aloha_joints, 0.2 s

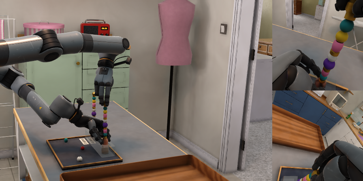R joints 102 17 -113 28 -69 114 -36, 623 -93 228, -1 1 -100, -53 -85 0, 8, tips 16 34 123, 25 59 124, 6 59 125, -14 42 57. L joints 53 31 -80 92 6 -56 148, 621 -85 64, 29 -65 -70, -85 -51 12, 9, tips 16 -28 123, 25 -63 125, 6 -45 64, -14 -43 56. Torso joints 708. Base. Camera 78 -1494 640, 42 88 -23, 90 -43 4
[0.930, 0.535, -1.405, 1.611, 0.106, -0.980, 2.577, 0.10, 0.016, -0.028, 0.123, 0.025, -0.063, 0.125, 0.006, -0.045, 0.064, -0.014, -0.043, 0.056, 1.787, 0.292, -1.969, 0.486, -1.205, 1.997, -0.633, 0.09, 0.016, 0.034, 0.123, 0.025, 0.059, 0.124, 0.006, 0.059, 0.125, -0.014, 0.042, 0.057, 0.708, 0.000, 0.000, 0.000]

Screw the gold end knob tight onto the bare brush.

[0.930, 0.535, -1.405, 1.611, 0.105, -0.980, 2.578, 0.00, 0.018, -0.039, 0.120, 0.024, -0.053, 0.122, 0.006, -0.045, 0.064, -0.013, -0.043, 0.056, 1.792, 0.295, -1.970, 0.499, -1.211, 1.992, -0.639, 0.00, 0.016, 0.035, 0.123, 0.025, 0.059, 0.124, 0.006, 0.058, 0.124, -0.013, 0.042, 0.057, 0.708, 0.000, 0.000, 0.000]
